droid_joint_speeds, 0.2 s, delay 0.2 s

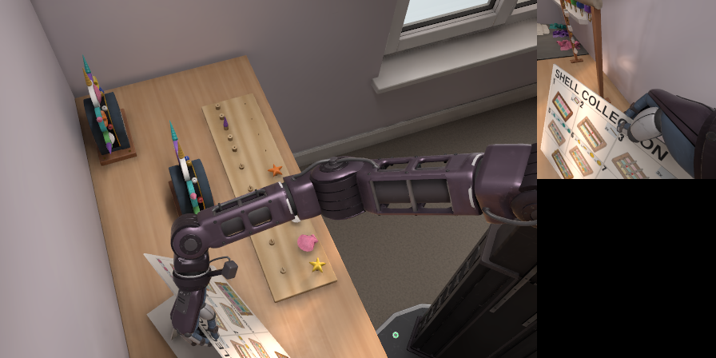R joints -1 58 21 49 93 -72 -34, 353 -548 256, -2 48 -87, 98 -16 -11, 0, tips 14 37 103, 17 47 106, 3 42 105, -10 38 102, -23 39 91. Torso joints 880. Base. Camera 562 -337 1215, -49 -24 -84, -44 90 0

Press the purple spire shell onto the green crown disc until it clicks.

[0.60, -0.03, -0.28, -0.63, -0.18, -0.08, -0.30, 1.00, 0.000, 0.000, 0.000, 0.000, 0.000, 0.000, 0.000, 0.000, 0.000, 0.000, 0.000, 0.000, 0.000, 0.000, 0.000, -0.001, 0.000, 0.000, 0.00]
